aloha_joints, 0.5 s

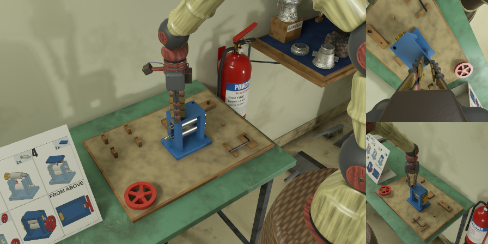R joints 1 14 33 91 0 42 134, 589 -6 184, 0 0 -100, -71 70 0, 19. Torso joints 295. Base. Camera -43 548 880, 56 -51 -65, -69 -73 -2
[0.011, 0.247, 0.577, 1.586, -0.005, 0.728, 2.344, 0.14, 0.295, 0.000, 0.000, 0.000]

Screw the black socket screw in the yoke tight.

[0.011, 0.244, 0.578, 1.589, -0.006, 0.723, 1.142, 0.14, 0.295, 0.000, 0.000, 0.000]
